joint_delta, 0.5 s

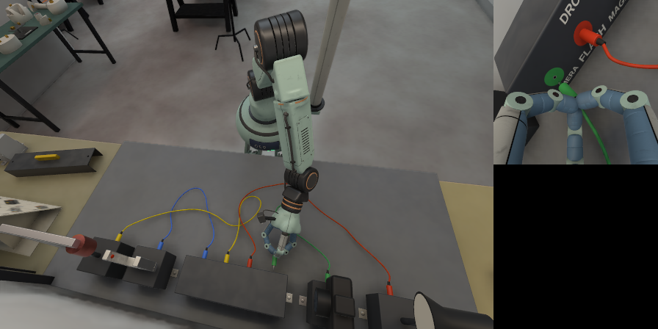R joints -22 25 120 57 -38 136, 553 111 40, 77 -20 -60, -63 -9 -77, 0, tips 0 -5 131, 9 4 134, -9 4 133. Torso joints 205. Base. Camera 683 114 753, -51 -18 -84, -18 98 -9

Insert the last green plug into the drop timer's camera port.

R506512480497502503511t500514489i477489478m523488478 B500500500
